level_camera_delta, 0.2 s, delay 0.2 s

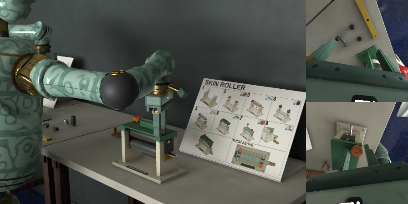R 17 384 1233, -1 100 1, -37 1 -93, 39. L -478 313 1767, 1 100 -1, -100 1 1, 110. Base. Camera 547, 0 23 97, 100 1 0

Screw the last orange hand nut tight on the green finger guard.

R500500500501391499500 L500500500 B500500500
